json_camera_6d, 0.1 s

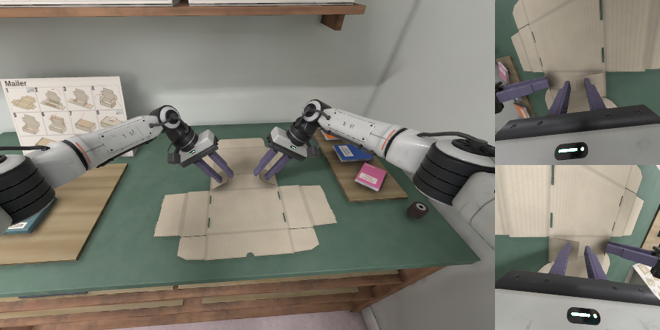R 51 29 669, -52 64 57, -85 -33 -41, 36. L -77 37 662, 52 59 62, -85 42 31, 36. Base. Camera 537, 0 -72 -70
{"right": {"position": [0.051, 0.029, 0.669], "rotation": [0.074, 0.696, -0.714, -0.852, -0.328, -0.409], "gripper": 0.036}, "left": {"position": [-0.077, 0.037, 0.662], "rotation": [0.076, 0.693, -0.717, -0.854, 0.417, 0.312], "gripper": 0.036}, "base": [0.000, 0.000, 0.000]}

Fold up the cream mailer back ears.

{"right": {"position": [0.078, 0.006, 0.636], "rotation": [0.075, 0.692, -0.718, -0.890, -0.279, -0.361], "gripper": 0.050}, "left": {"position": [-0.102, 0.015, 0.626], "rotation": [0.076, 0.691, -0.719, -0.891, 0.370, 0.261], "gripper": 0.051}, "base": [0.000, 0.000, 0.000]}
